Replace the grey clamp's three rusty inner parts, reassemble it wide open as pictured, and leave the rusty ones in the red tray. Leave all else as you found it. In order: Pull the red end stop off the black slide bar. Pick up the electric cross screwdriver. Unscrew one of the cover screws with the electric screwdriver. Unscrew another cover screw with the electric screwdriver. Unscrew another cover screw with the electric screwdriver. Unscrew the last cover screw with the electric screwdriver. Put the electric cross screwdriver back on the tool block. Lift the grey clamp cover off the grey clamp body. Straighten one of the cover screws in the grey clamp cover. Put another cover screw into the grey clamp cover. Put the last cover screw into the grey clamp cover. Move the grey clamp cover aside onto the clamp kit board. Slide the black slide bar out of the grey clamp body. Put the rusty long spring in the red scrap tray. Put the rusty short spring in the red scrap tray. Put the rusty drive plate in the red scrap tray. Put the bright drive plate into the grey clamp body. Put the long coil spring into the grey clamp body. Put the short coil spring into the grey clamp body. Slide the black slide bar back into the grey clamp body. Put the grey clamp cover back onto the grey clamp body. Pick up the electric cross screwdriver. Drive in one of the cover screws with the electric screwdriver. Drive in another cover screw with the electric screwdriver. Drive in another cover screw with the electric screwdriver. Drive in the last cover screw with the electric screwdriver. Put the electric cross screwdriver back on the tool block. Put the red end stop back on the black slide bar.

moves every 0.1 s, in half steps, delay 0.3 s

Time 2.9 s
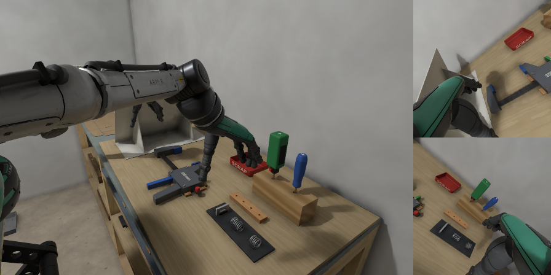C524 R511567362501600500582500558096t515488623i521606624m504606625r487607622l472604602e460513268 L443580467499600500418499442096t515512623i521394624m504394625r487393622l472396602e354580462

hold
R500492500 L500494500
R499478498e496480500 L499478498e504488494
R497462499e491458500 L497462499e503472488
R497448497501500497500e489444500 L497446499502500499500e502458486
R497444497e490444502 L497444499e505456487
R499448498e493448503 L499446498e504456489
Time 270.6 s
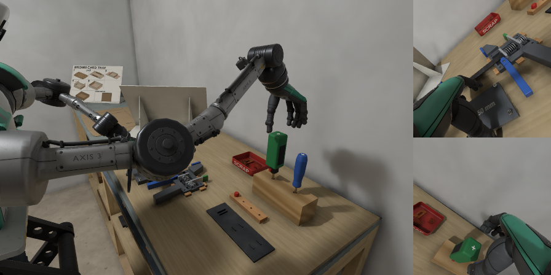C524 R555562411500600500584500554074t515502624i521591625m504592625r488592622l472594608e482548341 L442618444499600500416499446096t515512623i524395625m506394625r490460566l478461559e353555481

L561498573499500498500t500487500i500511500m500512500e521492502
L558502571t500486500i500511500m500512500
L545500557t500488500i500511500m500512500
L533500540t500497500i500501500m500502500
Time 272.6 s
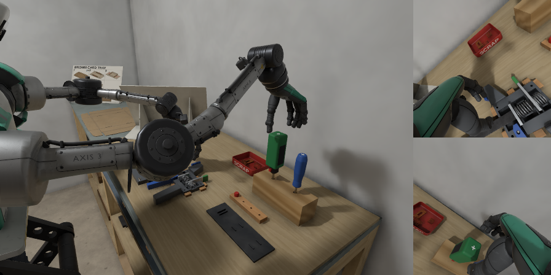C524 R555562411500600500584500554074t515502624i521591625m504592625r488592622l472594608e482548341 L484609447480597487418476448039t515481625i524426625m506426626r490460566l479461559e393552470

L521532469
L510534483
L504532494
L497518499
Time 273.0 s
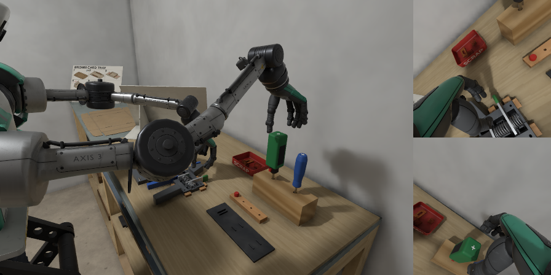C524 R556562411500600500584500554074t515502624i521591625m504592625r488592622l472594608e482548341 L496611436473595483420468449039t515481625i524426625m506426626r490460566l479461559e407553458

L492506497
L491500495
L490500493
L491500495
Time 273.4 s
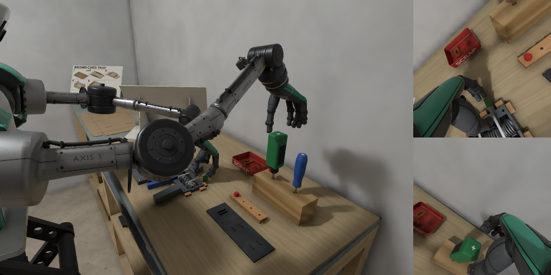C524 R556562411500600500584500554074t515502624i521591625m504592625r488592622l472594608e482548341 L497617433473595483420469449039t515481625i524426625m506426626r490460566l479461559e409555456

L491500495
hold
L497498499i500502500
L503490501
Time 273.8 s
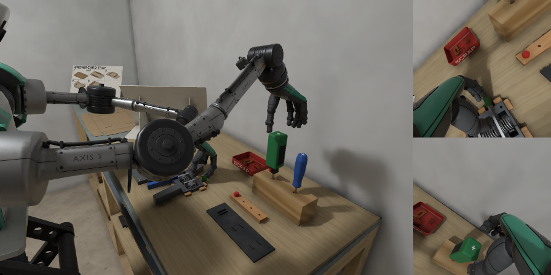C524 R555562411500600500584500554074t515502624i521591625m504592625r488592622l472594608e482548341 L496617432474595483420469449040t515481625i524425625m506426626r490460566l479461559e408556457

L506480504i500503500
L502462505i500503500
L491452510i500501500
L469462529504500494500e465480540
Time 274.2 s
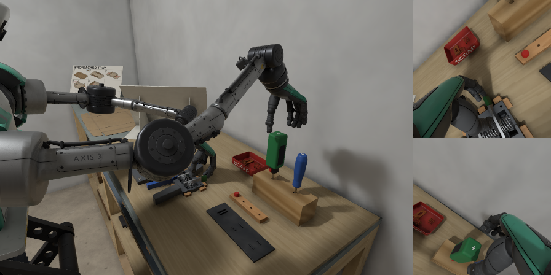C524 R556562411500600500584500554074t515502624i521591625m504592625r488592622l472594608e482548341 L495617432474595483420469449041t515481625i524424625m506426626r490460566l479461559e407556457

L445482549508500488500i500499500e435488562
L426496564511500484500e411496570
L417500570511500484500e400500566
L415504571511500484500e394500558
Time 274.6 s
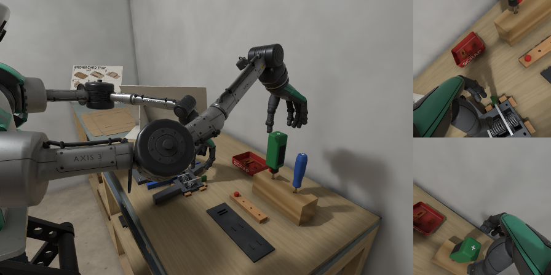C524 R556562410500600500584500554074t515502624i521591625m504592625r488592622l472594608e482548341 L493609435475596484419471449039t515481625i524427625m506426626r490460566l479461559e405552461

L417506570509500485500e391502546
L421504568509500485500e391498535
L426504564509500485500e396494527
L438506552509500490500
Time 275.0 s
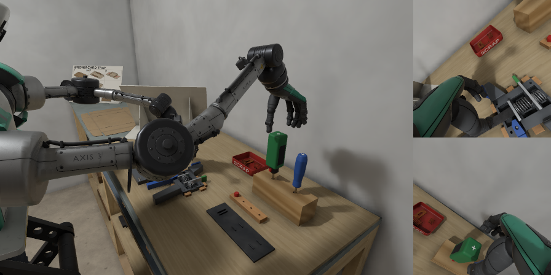C524 R555562411500600500584500554074t515502624i521591625m504592625r488592622l472594608e482548341 L477609450487599492417485447040t515481625i524426625m506426626r490460566l479461559e384552475

L457502537506500493500
L480500518503500497500
L494500505
hold
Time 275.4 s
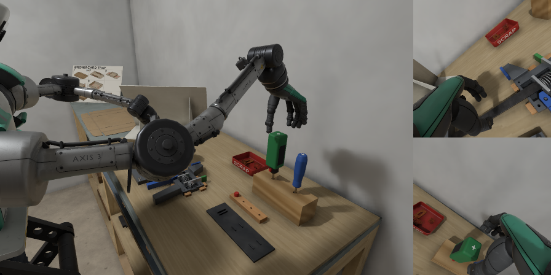C524 R555562411500600500584500554074t515502624i521591625m504592625r488592622l472594608e482548341 L462610463498600498416497446040t515481625i524426625m506426626r490460566l479461559e363551481

hold
L500514500
L500528500
L500536500
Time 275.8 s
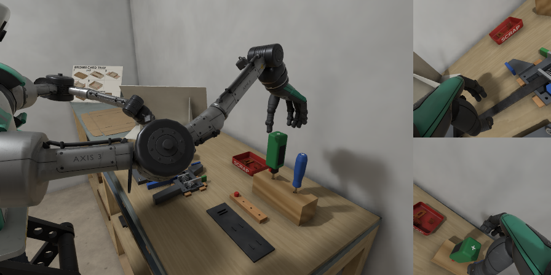C524 R555562411500600500584500554074t515502624i521591625m504592625r488592622l472594608e482548341 L460610466500600500416499446040t515481625i524426625m506426626r490460566l479461559e359551482

L500534500
L500532500501500497500
L500530500
L500518500
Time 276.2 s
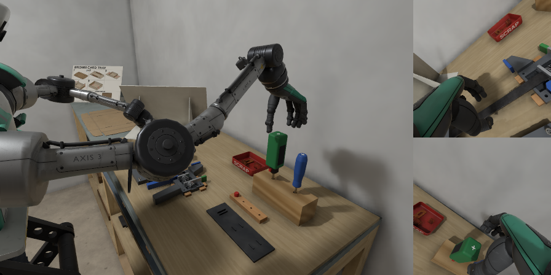C524 R555562411500600500584500554074t515502624i521591625m504592625r488592622l472594608e482548341 L460615466499600500416499446040t515481625i524426625m506426626r490460566l479461559e359553481

hold
hold
Lt500497500i500503500m500503500
Lt500491500i500509500m500509500
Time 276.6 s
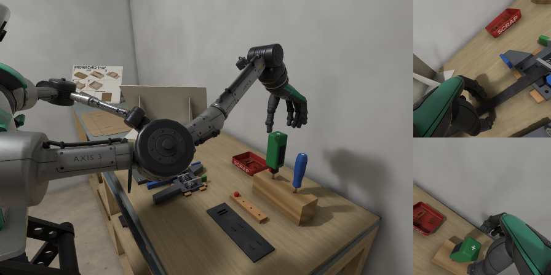C524 R555562411500600500584500554074t515502624i521591625m504592625r488592622l472594608e482548341 L460621466500600500416500446040t515481625i524426625m506426626r490460566l479461559e359555481

Lt500488500i500512500m500513500
Lt500496499i500502499m500503499
Lt501483495i499508497m500508496r500500498l500500499
Lt500500499i500502500m500501500r501500500l500501500
Lt501486496i499508499m500508498r500500499l500500499
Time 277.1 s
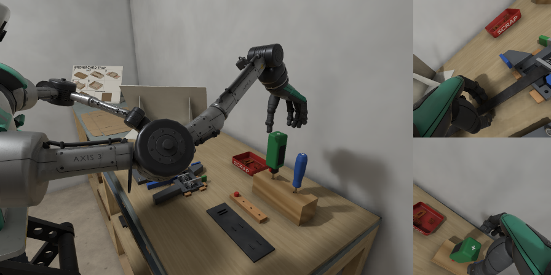C524 R555562411500600500584500554074t515502624i521591625m504592625r488592622l472594608e482548341 L460621466500600500416500446024t515473625i524434626m506434626r490460566l479461559e360555481

Lt503474490i498513496m499514495r500500497l500500498
Lt504464483i497517493m499518491l501500497
Lt504467484m499516492r500500497l501499497
Lt504468486i498515495r500500497
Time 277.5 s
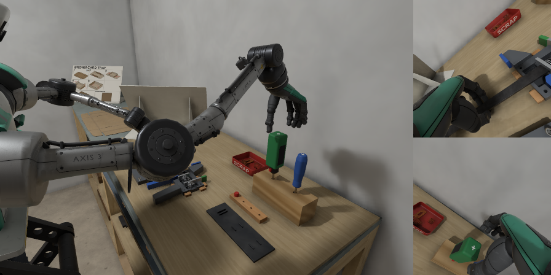C524 R555562411500600500584500554074t515502624i521591625m504592625r488592622l472594608e482548341 L460621466501600500416500446016t515469623i524438625m506438625r491460565l479461559e359555481

Lt504471487i499514495m500515493l500500498
Lt503474489i499512496m501513494r500500497l500500498
Lt502478491i499510496m501511495l500500498
Lt502482493i499508497m500510496r500499497l500499498
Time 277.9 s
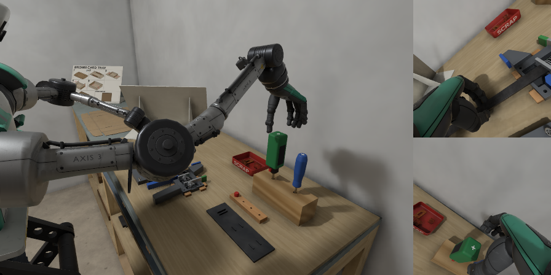C524 R555562411500600500584500554074t515502624i521591625m504592625r488592622l472594608e482548341 L460621466501600500416500446013t515467623i522439624m505439624r490460561l479460555e360555481

Lt501484495i499507498m500508497l500499498
L501500497t501485495i499506498
L507500490t501486496r499499499l500499499
L512500482
L514500476t502483495i499507498r500499499
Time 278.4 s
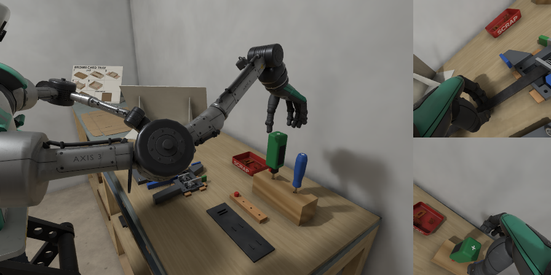C524 R555562411500600500584500554074t515502624i521591625m504592625r488592622l472594608e482548341 L460621466500600500416500446014t515468623i523439625m506439625r490459557l479459552e359555481

L514500476t502482494m499509496r500498499
L515500476
L514500476e523498497
L514500476
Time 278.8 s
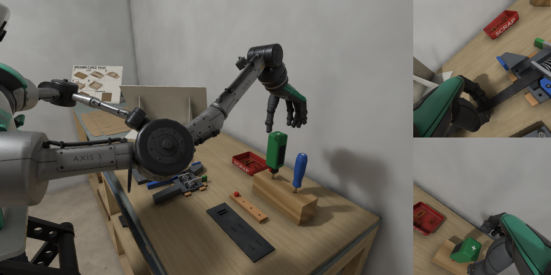C524 R555562411500600500584500554074t515502624i521591625m504592625r488592622l472594608e482548341 L462621463500600500416500446014t515468624i523439625m507439625r490458556l478458551e362556481

L514500478
L515500476
L514500476
L514500476t502484495
